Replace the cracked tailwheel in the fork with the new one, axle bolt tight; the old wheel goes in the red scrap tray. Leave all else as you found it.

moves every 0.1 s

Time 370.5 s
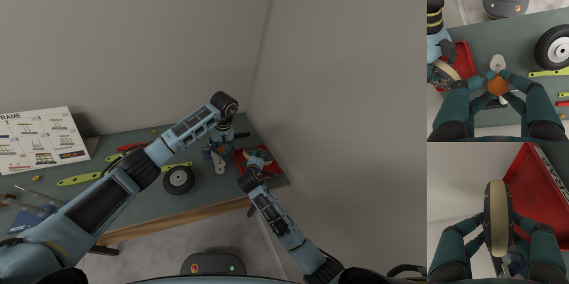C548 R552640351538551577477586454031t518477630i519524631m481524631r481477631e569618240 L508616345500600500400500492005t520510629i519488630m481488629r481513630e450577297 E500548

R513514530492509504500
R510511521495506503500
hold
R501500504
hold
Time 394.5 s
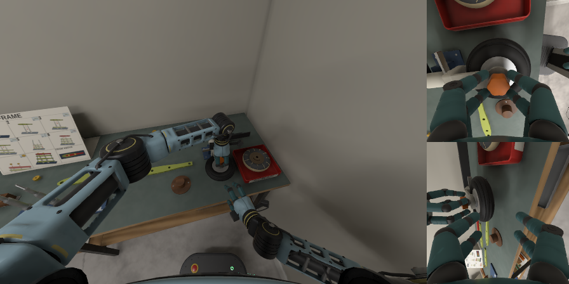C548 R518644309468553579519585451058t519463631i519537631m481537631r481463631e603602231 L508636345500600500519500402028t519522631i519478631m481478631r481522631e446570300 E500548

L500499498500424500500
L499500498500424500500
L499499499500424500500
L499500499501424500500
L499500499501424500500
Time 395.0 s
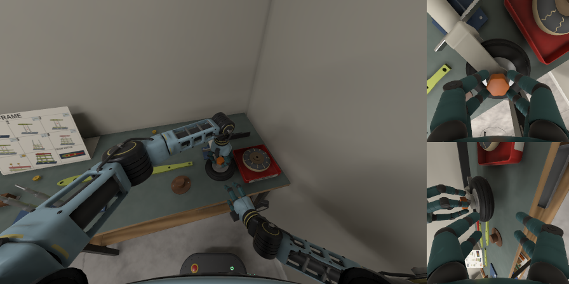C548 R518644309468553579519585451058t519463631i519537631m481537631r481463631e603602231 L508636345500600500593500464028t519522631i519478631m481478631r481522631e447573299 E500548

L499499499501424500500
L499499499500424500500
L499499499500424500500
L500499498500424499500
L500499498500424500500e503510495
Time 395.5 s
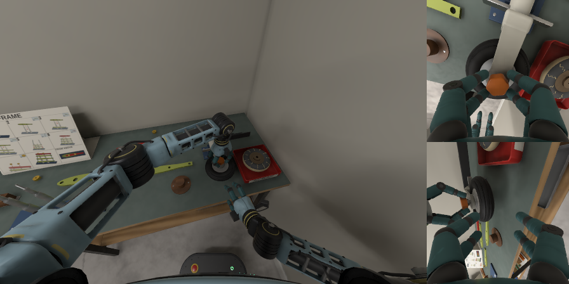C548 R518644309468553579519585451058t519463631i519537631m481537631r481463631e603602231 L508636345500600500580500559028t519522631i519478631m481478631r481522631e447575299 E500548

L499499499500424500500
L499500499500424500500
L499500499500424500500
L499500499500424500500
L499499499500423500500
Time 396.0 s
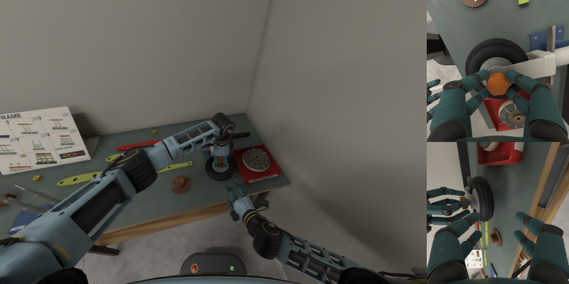C548 R518644309468553579519585451058t519463631i519537631m481537631r481463631e603602231 L508636345500600500493500600028t519522631i519478631m481478631r481522631e448578297 E500548

L499499499500423500500
L499499498500424500500
L499500498500424500500
L499499499500424500500
L499500499500424499500e506511493
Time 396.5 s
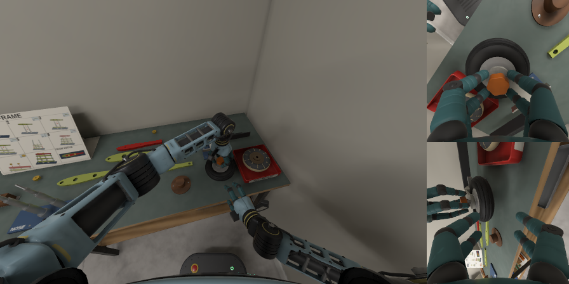C548 R518644309468553579519585451058t519463631i519537631m481537631r481463631e603602231 L508636345500600500412500547028t519522631i519478631m481478631r481522631e449581296 E500548

L499499499500427500500t500495500i500505500m500505500r500496500
L499500499500445500500
L499499499500465500500t500495500i500505500m500505500r500496500
Lt500495500i500505500m500505500r500496500
Lt500495500i500505500m500505500r500496500
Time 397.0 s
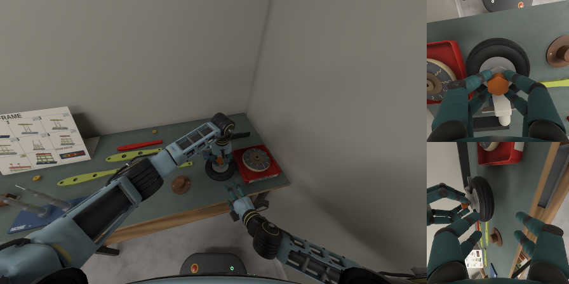C548 R518644309468553579519585451058t519463631i519537631m481537631r481463631e603602231 L508636345500600500401500489016t519516631i519484631m481483631r481518631e451584294 E500548

Lt500499500r500496500
Lt500495498i500507497m500508497r500493498
L499500499t500484493i500522489m500523489r500478490
Lt500482492i500525487m500525487r500476488
L499499499500504500500t499486494i500520490m500520490r500481491
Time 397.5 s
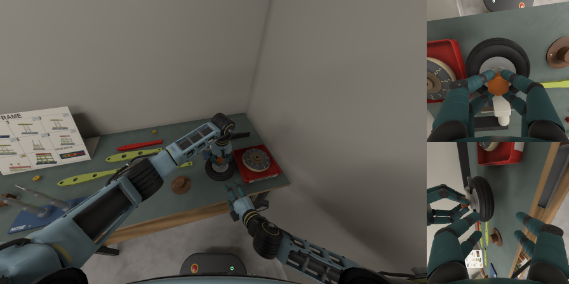C548 R518644309468553579519585451058t519463631i519537631m481537631r481463631e603602231 L508636345500600500401500488008t520512630i519487630m481488630r481513630e451584294 E500548

L499499499500522500500t499489495i500518492m500517492r500483492
L499499499500544500500t499491496i500517492m500516493r500484493
L499499499501561500500i500516493m500515493r500485493
L499499499500571500500i500517492m500516493r500484493
L499499499500574500500t499489495i500519491m500518491r500482491
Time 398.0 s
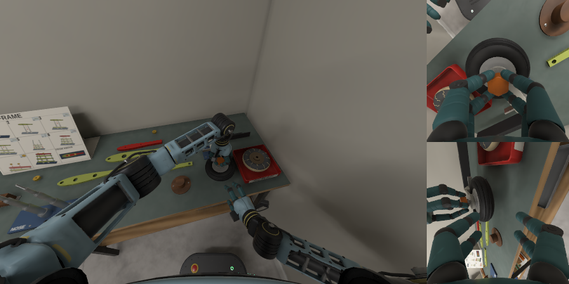C548 R518644309468553579519585451058t519463631i519537631m481537631r481463631e603602231 L508636345500600500413500549008t520512630i519487630m481488630r481514630e449582295 E500548

L499499499500575500500t499488494i500521489m500520490r500480490
L499499499500575500500t499487494i500522489m500521489r500479489
L499499499500576500500
L499499499500576500500i500523488m500522489r500478489
L499499500500576500500t498487494e498493503
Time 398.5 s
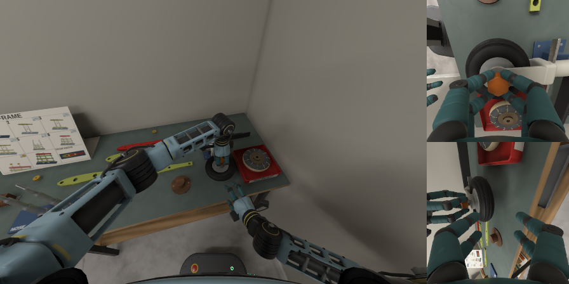C548 R518644309468553579519585451058t519463631i519537631m481537631r481463631e603602231 L508636345500600500494500600008t520511630i519487630m481488630r481513630e448578297 E500548

L499499500501576500500
L499499500501576500500
L499499499501576500500i501523488m501522488r501478489
L499499500500576500500
L499499500500576500500
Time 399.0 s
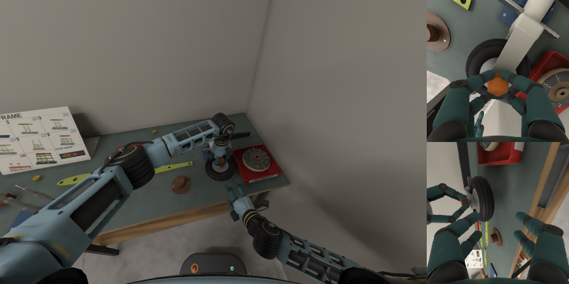C548 R518644309468553579519585451058t519463631i519537631m481537631r481463631e603602232 L508636345500600500581500559008t520511630i519487630m481488630r481513630e447575299 E500548

L500499499500576500500
L500499499500575500500
L500499499500575500500
L500499499500576500500
L500499499500576500500e499497500
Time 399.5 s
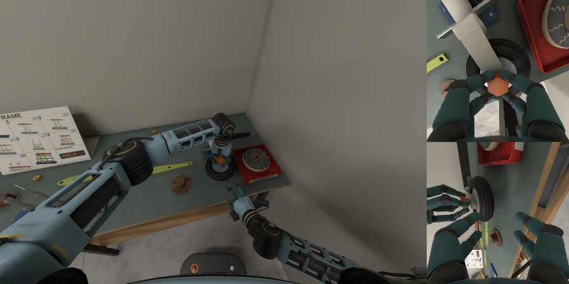C548 R518644309468553579519585451058t519463631i519537631m481537631r481463631e603602231 L508636345499600500593501464008t520511630i519487630m481488630r481513630e447572300 E500548

L500499499500576499500
L500499499500576499500
L500499499500576500500
L500499499500576500500
L500499499500576500500
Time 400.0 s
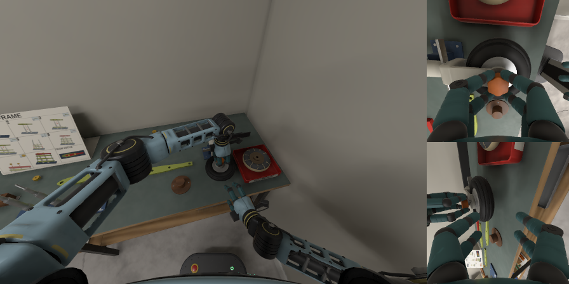C548 R518644309468553579519585451058t519463631i519537631m481537631r481463631e603602231 L508636345500600500519500402008t520511630i519488630m481488630r481513630e446571300 E500548

L500499499500572500500t499490496i501518492m501517492r501483492
L499498499500555500500t500497499i500506498m500506498r500494498
L499498499500534500500t500501500i500499500m500499500r500501500
L499499499500517500500t500503500i500497500m500497500r500503500
Lt499505500i500495500m500495500r500505500
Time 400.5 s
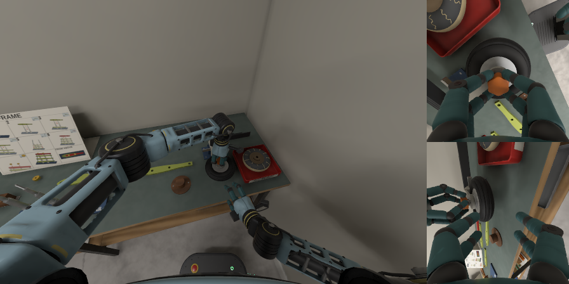C548 R518644309468553579519585451058t519463631i519537631m481537631r481463631e603602231 L508636345500600500462500408013t520514630i519485630m481486630r481516630e446569301 E500548

Lt499508500i500493500m500492500r500507500
Lt499509500i500492500m500491500r500508500
Lt499506501i500495501m500494501r500504501
Lt499502501m500498501
L499499499500496500500
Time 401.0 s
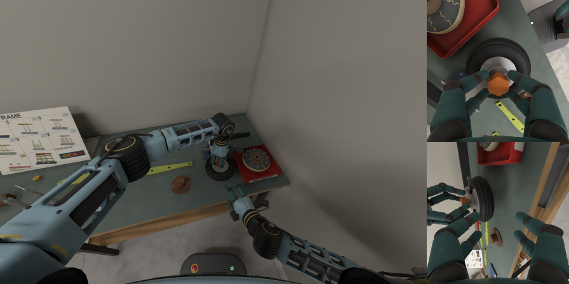C548 R518644309468553579519585451058t519463631i519537631m481537631r481463631e603602231 L508636345500600500460500408029t519523631i519477631m481477631r481523631e446569301 E500548

L499499499500477500500r500499500
L499499499500455500500
L499499498500438500500
L499499499500429500500
L499499499500426500500e501508497
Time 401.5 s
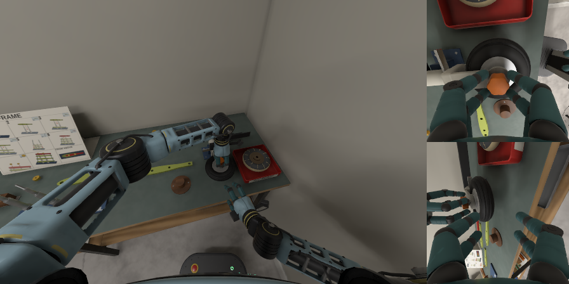C548 R518644309468553579519585451058t519463631i519537631m481537631r481463631e603602231 L508636345500600500523500403028t518522631i519477631m481478631r481522631e446570300 E500548

L500500499500424499500
L499500498500423500500
L499500498501423500500
L499499499501423500500
L499499499501424500500
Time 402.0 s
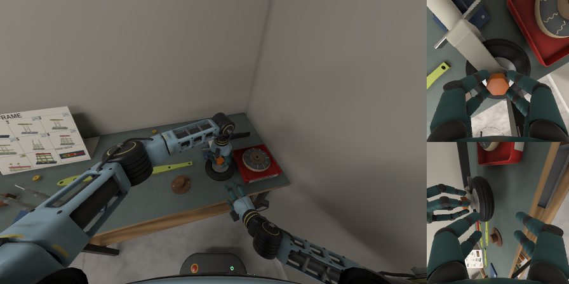C548 R518644309468553579519585451058t519463631i519537631m481537631r481463631e603602231 L508636345500600500595500468028t518522631i519477631m481478631r481522631e446573300 E500548

L499499499500424500500
L499499499500424500500
L499500499500423500500
L500500499500423500500
L500500499500423499500e503510496
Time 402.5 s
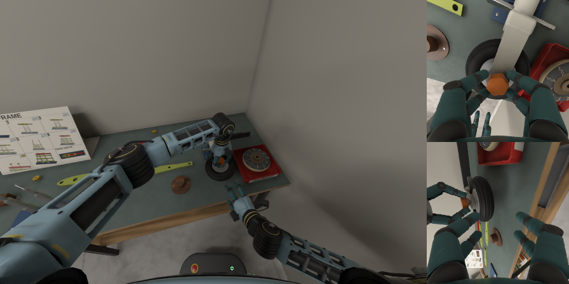C548 R518644309468553579519585451058t519463631i519537631m481537631r481463631e603602231 L508636345500600500577500563028t518522631i519477631m481478631r481522631e447575299 E500548

L499499499500424500500
L499499498500424500500
L499499498500424500500
L499500498500423500500
L499500499500423500500
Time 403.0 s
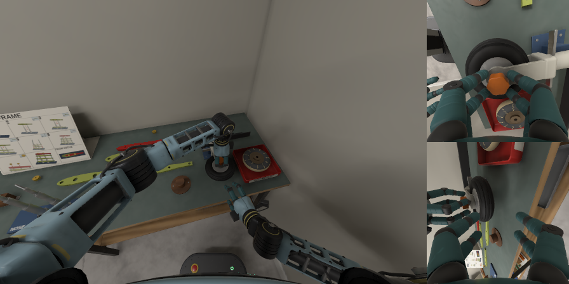C548 R518644309468553579519585451058t519463631i519537631m481537631r481463631e603602232 L508636345500600500487500599028t518522631i519477631m481478631r481522631e448578297 E500548

L499500499500423500500
L499500499500424500500
L499500499500424500500e506510494
L499499499500424500500
L499499499500423500500
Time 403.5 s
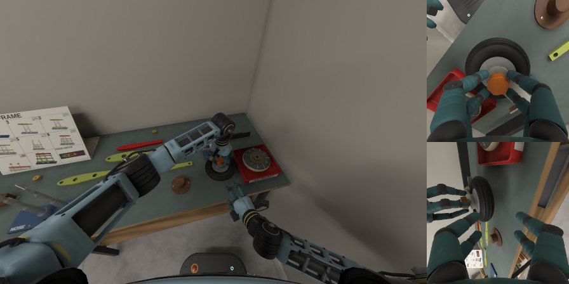C548 R518644309468553579519585451058t519463631i519537631m481537631r481463631e603602232 L508636345500600500409500542028t518522631i519477631m481478631r481522631e449581296 E500548

L499499499500427500500t500495500i500506500m500506500r500495500
L499500499500444500500
L499500499500465500500t500495500i500506500m500506500
Lt500495500i500506500m500506500r500495500
Lt501500500m500504500r500495500
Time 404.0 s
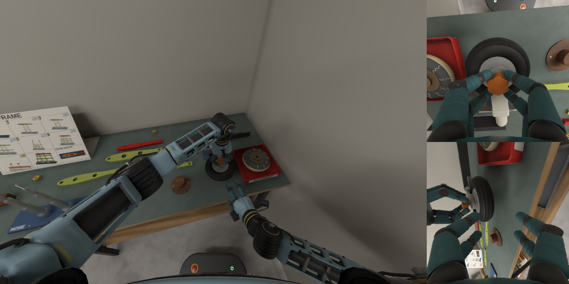C548 R518644309468553579519585451058t519463631i519537631m481537631r481463631e603602232 L508636345500600500401500483017t518517631i519484632m481485632r481517631e451583294 E500548

Lt500495498i500509497m500509497r500492498
Lt500486494i500521490m500521490r500481491
Lt500481491i500529484m500529484r500473485
Lt500483492i500526486m500524486r500476487
L499498498501504500500t499484493m500521489r500480490
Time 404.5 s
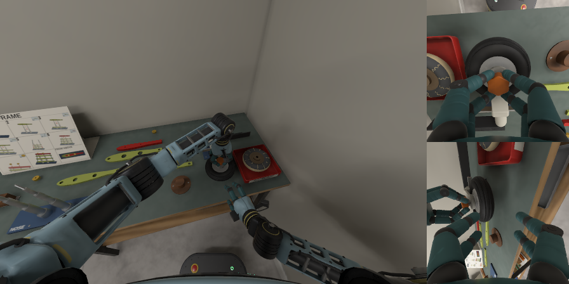C548 R518644309468553579519585451058t519463631i519537631m481537631r481463631e603602231 L508636345500600500402500483011t520514630i519487631m481490629r481511629e451583294 E500548

L499498498501522500500
L499498498500544500500t499482492i500529484m500523487r500477488
L499498498500561500500t499480491i500532481m500526484r500474485
L499498498500570500500t499478489i500535478m500529481r500471482
L498498498500574500500t498480490i500533479
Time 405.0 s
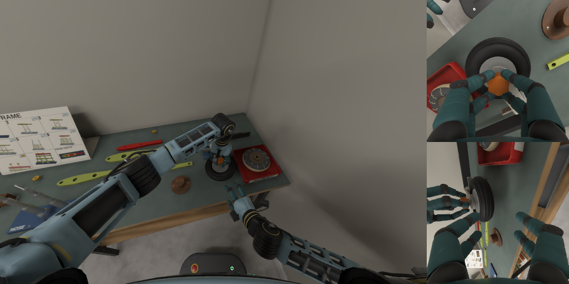C548 R518644309468553579519585451058t519463631i519537631m481537631r481463631e603602231 L508636345500600500410500544008t520512629i519487630m481491629r481511629e449581295 E500548

L498498498500575500500t498482491i500531481m500527483r500473484
L498498499500576500500t498483492i500529483m500526484r500474485
L498498499500576500500t498484492m500525485r500475486e498493503
L498498499501576500500t498485493i500528485m500524486r500476487
L498498500501576500500i500527485m500523486r500477487
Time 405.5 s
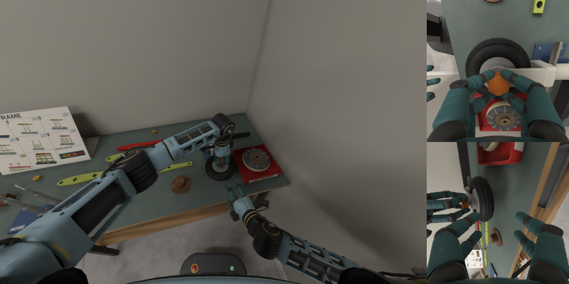C548 R518644309468553579519585451058t519463631i519537631m481537631r481463631e603602231 L508636345500600500488500599009t520512629i519487631m481491629r481511629e448579297 E500548

L498498500501576500500m500523487r500477488
L498498500500576500500t498486493i500526485r500478488
L498498500500576500500
L499498500500575500500
L499498501500575500500
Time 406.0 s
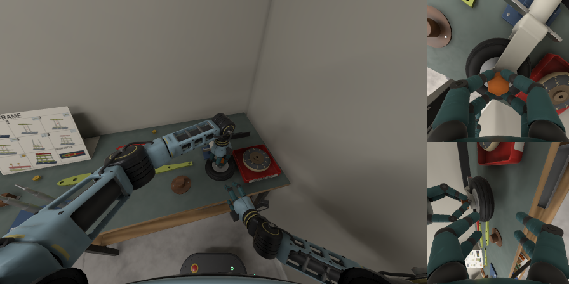C548 R518644309468553579519585451058t519463631i519537631m481537631r481463631e603602232 L508637345500600500577501563009t520512629i519487631m481491630r481511629e447575299 E500548

L499498501501575500500i500526486m500522487
L499498501500576499500
L500498500500576499500
L500498500500576499500
L500498500501576500500e499496501
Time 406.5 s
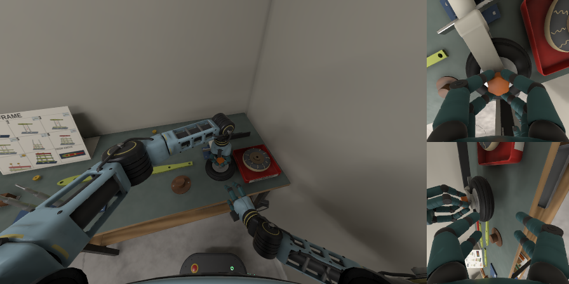C548 R518644309468553579519585451058t519463631i519537631m481537631r481463631e603602232 L507637345500600500595500469009t520512629i519487631m481491630r481511629e447572300 E500548

L500498500501576500500
L501498500500576500500
L501498500500576500500
L501498499500576500500
L501498499500576500500
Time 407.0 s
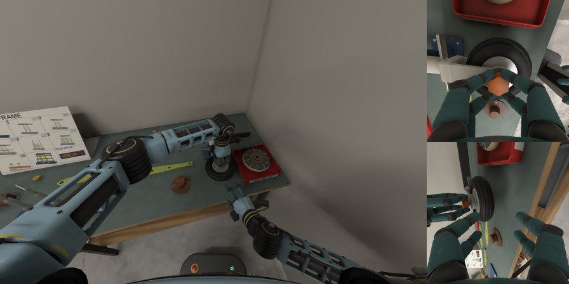C548 R518644309468553579519585451058t519463631i519537631m481537631r481463631e603602231 L507637345500600500525500403009t520512629i519487631m481491630r481511629e446571300 E500548

L501498499500572500500t499486494
L501498499500555500500t499491496i500518491m500514492r500485493
L500498498500535500500t499502500i500503498m500500499r500499499
Lt498509501i500492500m500489501r500509501
Lt498510502i500491501m500487502r500511502
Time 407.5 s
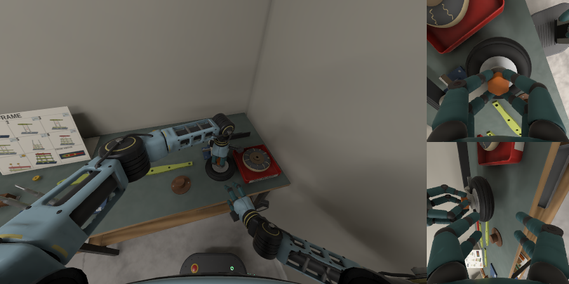C548 R518644309468553579519585451058t519463631i519537631m481537631r481463631e603602231 L507637345500600500467500406017t520517630i519483631m481486630r481515630e446569300 E500548

Lt499510502i500491501m500487502r500512502
L500499499t499505501i500495500m500492501
Lt499501500i500498500m500498500r500502500
hold
L499500499500496499500i500501500r500498500
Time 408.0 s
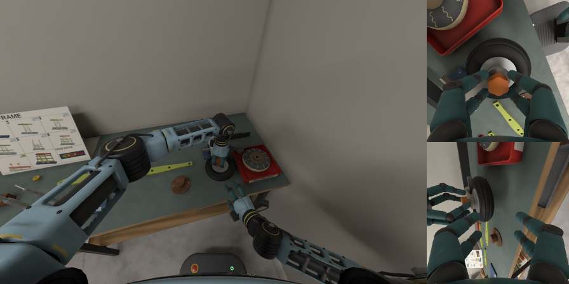C548 R518644309468553579519585451058t519463631i519537631m481537631r481463631e603602231 L508637345500600500466500406030t518523631i519477631m481477631r481523631e446569301 E500548

L499499499500478499500t500499500
L499499499500456500500m500501500
L499499499500438500500
L499500499500429500500e503508498
L499500499500425500500
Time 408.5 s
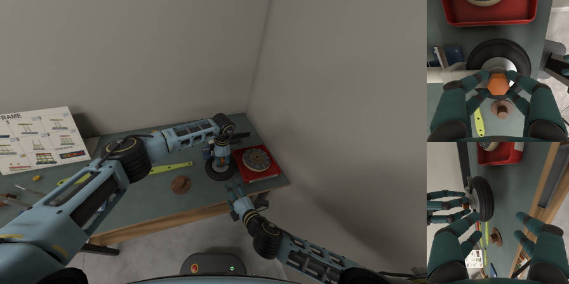C548 R518644309468553579519585451058t519463631i519537631m481537631r481463631e603602231 L508636345500600500528500404028t518522631i519478631m481478631r481522631e446570300 E500548

L499500498500424499500
L499499498500424499500
L499499499500424500500
L499499499500424500500
L499500499500424500500
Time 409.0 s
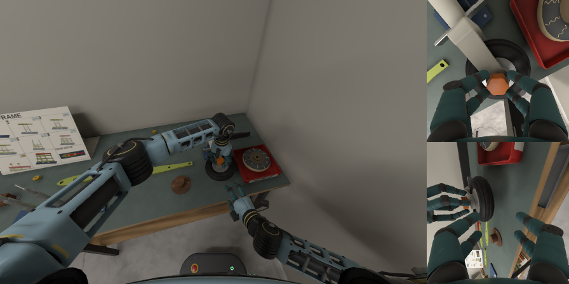C548 R518644309468553579519585451058t519463631i519537631m481537631r481463631e603602231 L508636345500600500596500473028t518522631i519478631m481478631r481522631e447573300 E500548

L499500499500424500500
L499499499500424500500
L499499499500424500500
L499499498500424500500e503509496
L499500498500424500500
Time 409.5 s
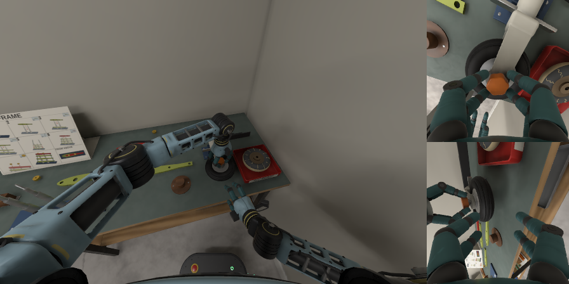C548 R518644309468553579519585451058t519463631i519537631m481537631r481463631e603602231 L508636345500600500574500567028t518522631i519478631m481478631r481522631e447575299 E500548

L499500499500424500500
L499500499500424500500
L499499499500424500500
L499499499500424500500
L499500499500423500500
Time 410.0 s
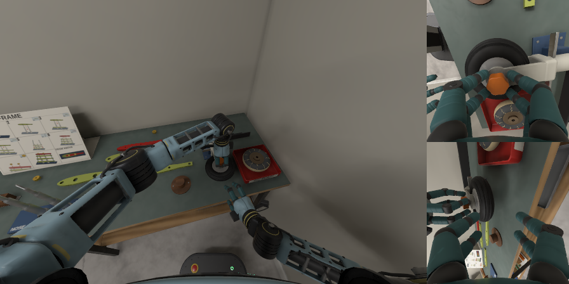C548 R518644309468553579519585451058t519463631i519537631m481537631r481463631e603602231 L508637345500600500483500599028t518522631i519478631m481478631r481522631e448578297 E500548

L499499499500423500500
L499500498500424500500e505510495
L499499499500424500500
L499500499500424500500
L499500499500424500500
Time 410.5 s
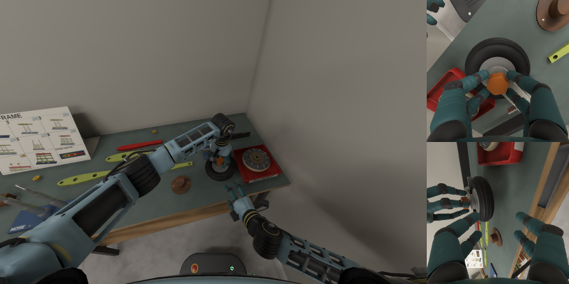C548 R518644309468553579519585451058t519463631i519537631m481537631r481463631e603602231 L508636345500600500408500538028t518522631i519478631m481478631r481522631e449581295 E500548

L499500499500427500500t500495500i500505500m500505500r500495500
L499500498500445500500
L499499499500465500500t500495500i500505500m500505500r500495500
Lt500495500i500505500m500505500r500495500
Lt500499500i500501500m500501500r500499500
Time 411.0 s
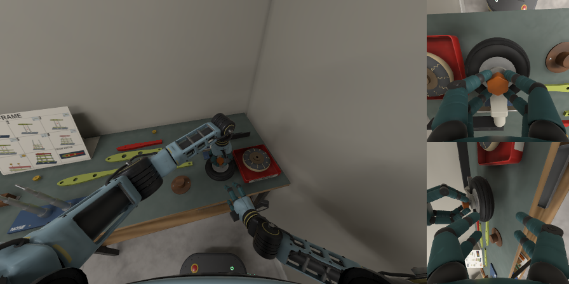C548 R518644309468553579519585451058t519463631i519537631m481537631r481463631e603602232 L508637345500600500402500480017t518516631i519483631m481484631r481516631e450583294 E500548

Lt500491496i500515494m500515494r500485494
Lt500483492i500527486m500527486r500473486
Lt500480490i500530483m500529483r500470483
Lt500483492i500527485m500525486r500474486
L499499498501504499500r500476486
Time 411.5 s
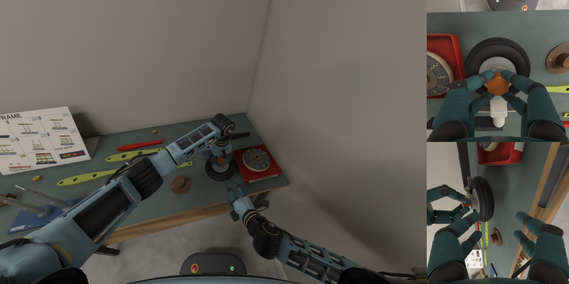C548 R518644309468553579519585451058t519463631i519537631m481537631r481463631e603602231 L508637345500600500402500479009t519513629i519487630m481488629r481512630e450583294 E500548

L499499498501522499500t499485493
L499499499500544500500
L499499499500561500500
L499499499500570500500t499483492i500529483m500527484r500472484
L499498499500574500500t499481490i500532479m500530481r500469480e497493504
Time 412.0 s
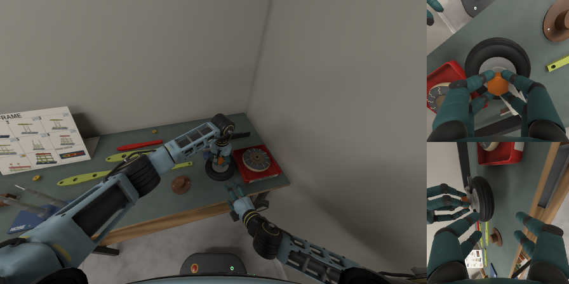C548 R518644309468553579519585451058t519463631i519537631m481537631r481463631e603602231 L508637345500600500409500541009t519512629i519487630m481489629r481512629e449582295 E500548

L499499499500575500500t499478488i500535476m500533478r500466477
L499498499500576500500t499479488
L499498499501576500500r500467477
L499498499501576500500t498480489i500534477m500531479r500468478
L499498499501576500500
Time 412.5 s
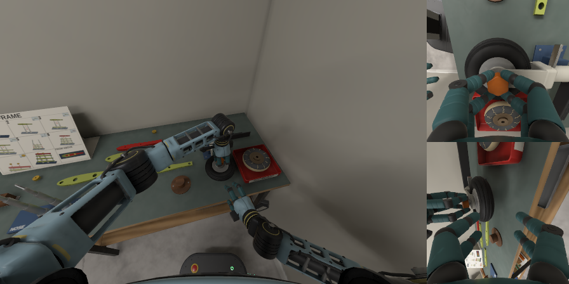C548 R518644309468553579519585451058t519463631i519537631m481537631r481463631e603602231 L508637345500600500485500599008t520512629i519487630m481489629r481511629e448579297 E500548

L499498499500575500500
L499498499500575500500
L499498499500576500500
L499498499501576500500
L499498500501576500500
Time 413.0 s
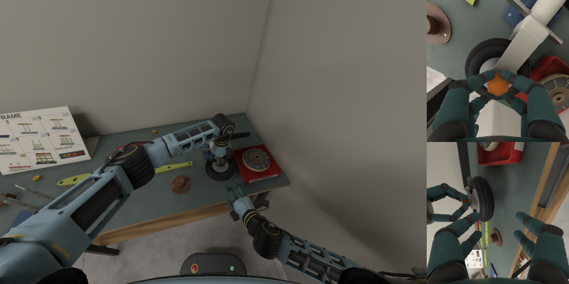C548 R518644309468553579519585451058t519463631i519537631m481537631r481463631e603602231 L508637345500600500575500566008t520512629i519487630m481489629r481511629e447575298 E500548

L499498500501576500500
L499498500500576500500
L499498500500576500500e500496501
L499498500500576500500
L500498500501576500500i501534476m501531479r501468478
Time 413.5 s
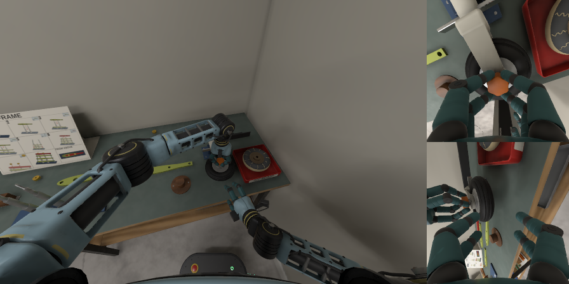C548 R518644309468553579519585451058t519463631i519537631m481537631r481463631e603602232 L508637345500600500596500472008t520512629i519487630m481489629r481511629e447573299 E500548

L500498500501576500500
L500498500500575500500
L500498500500575500500i501534477m501531479r501468478
L500498499500576500500i501534476m501532478r501467477
L500498499500576499500i501534476m501532478r501467477
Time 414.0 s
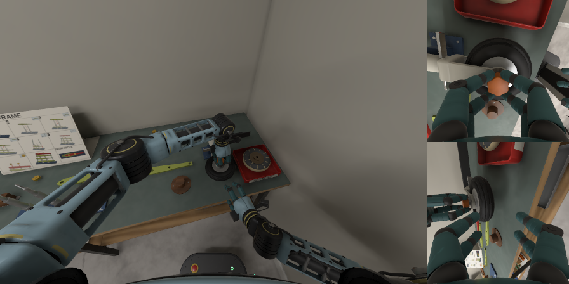C548 R518644309468553579519585451058t519463631i519537631m481537631r481463631e603602232 L508637345500600500528500404008t520512629i519488629m481489629r481511629e447571300 E500548

L500498499500573499500t499485493i501527484m501525485r501474485
L500498499500555500500t500495498i500510496m500509496r500491496
L500498499500535500500t500501500i500499500m500499500r500501500
Lt500503500i500497500m500497500r500503500
Lt499504500i500496500m500495500r500504500
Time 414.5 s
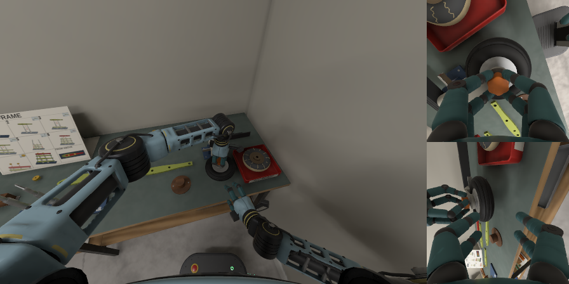C548 R518644309468553579519585451058t519463631i519537631m481537631r481463631e603602231 L508637345500600500470500405014t520514629i519485630m481487630r481515630e446569301 E500548

hold
Lt499503500
hold
Lt500501500m500499500
L499500499500496500500t500499500
L499500499500477500500m500501500
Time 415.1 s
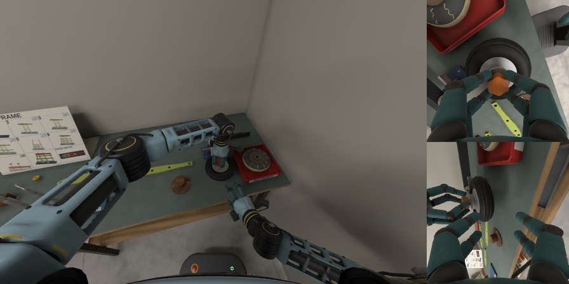C548 R518644309468553579519585451058t519463631i519537631m481537631r481463631e603602231 L508637345500600500471500404019t519517629i519482630m481483630r481517630e446569301 E500548

L499499499500455500500m500501500
L499499499500438500500r500500499
L499499499500429500500e501507497
L499499499500425500500
L499500498500424500500
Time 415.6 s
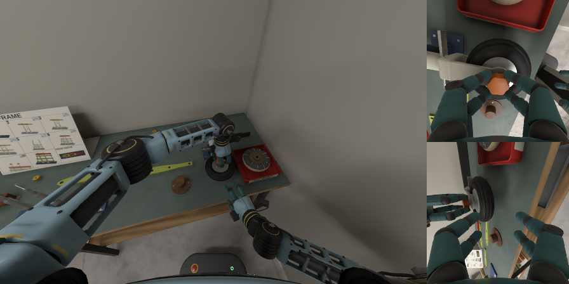C548 R518644309468553579519585451058t519463631i519537631m481537631r481463631e603602231 L508637345500600500550500414018t519517629i519482630m481484630r481517629e447571300 E500548

L499500499501423500500
L500500499501423500500
L499499499501423500500
L500499499500424500500r500500501
L499499499500424500500
